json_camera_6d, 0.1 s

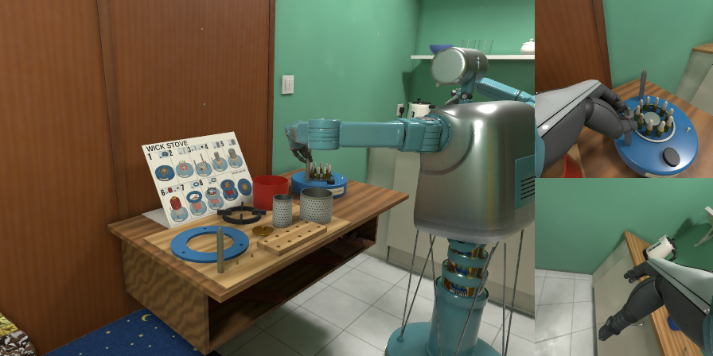R 884 -274 1853, -2 96 29, -13 -29 95, 96, tips 15 -12 123, 21 106 124, 4 106 125. L 165 -78 1567, 54 65 53, 51 25 -82, 9, tips 19 -33 124, 21 -57 125, 4 -57 124. Base. Camera 538, 2 -96 -29
{"right": {"position": [0.884, -0.274, 1.853], "rotation": [-0.992, 0.021, -0.124, -0.125, -0.287, 0.950], "gripper": 0.096, "thumb": [0.015, -0.012, 0.123], "index": [0.021, 0.106, 0.124], "middle": [0.004, 0.106, 0.125]}, "left": {"position": [0.165, -0.078, 1.567], "rotation": [0.672, -0.713, 0.199, 0.511, 0.252, -0.822], "gripper": 0.009, "thumb": [0.019, -0.033, 0.124], "index": [0.021, -0.057, 0.125], "middle": [0.004, -0.057, 0.124]}, "base": [0.000, 0.000, 0.000]}

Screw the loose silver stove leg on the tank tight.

{"right": {"position": [0.884, -0.274, 1.853], "rotation": [-0.992, 0.020, -0.124, -0.125, -0.288, 0.950], "gripper": 0.096, "thumb": [0.015, -0.012, 0.123], "index": [0.021, 0.106, 0.124], "middle": [0.004, 0.106, 0.125]}, "left": {"position": [0.165, -0.079, 1.567], "rotation": [0.732, -0.678, 0.064, 0.329, 0.270, -0.905], "gripper": 0.000, "thumb": [0.022, -0.078, 0.097], "index": [0.020, -0.028, 0.109], "middle": [0.005, -0.043, 0.117]}, "base": [0.000, 0.000, 0.000]}
